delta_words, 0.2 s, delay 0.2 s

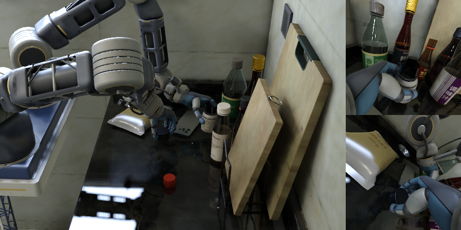R -29 770 1115, 0 100 0, 63 0 78, 38, tips 13 14 104, 18 63 105, 3 64 105, -10 59 102. L 127 740 1146, 35 47 -81, -91 0 -40, 45, tips 14 -11 104, 16 -68 105, 3 -70 105, -10 -68 102. Camera 807, 0 54 84, 100 -1 0

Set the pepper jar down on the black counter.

R right 13 up 56 near 27 ccw 16 close 16t503535489i499477494m500485496r500497500 L up 1 near 1 close 15t501464489i500523495m500511498r501506499
